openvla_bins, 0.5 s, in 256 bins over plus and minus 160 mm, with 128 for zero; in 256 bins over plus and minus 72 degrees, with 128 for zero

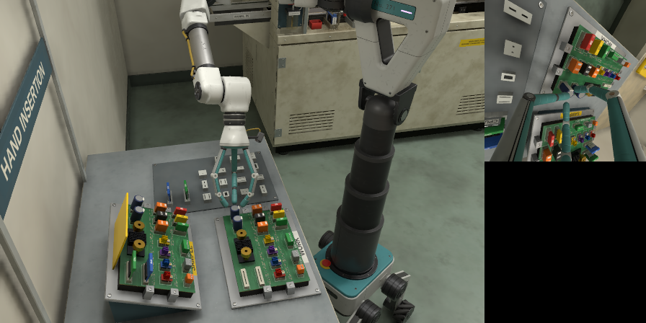R -21 107 1194, 0 99 11, 2 11 -99, 25, tips 0 5 195, 21 16 200, -22 15 201. Base. Camera 892, -1 -79 -61

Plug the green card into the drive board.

115 122 135 134 177 135 51 128 138 122 130 126 128 127 127 127 128 128 128
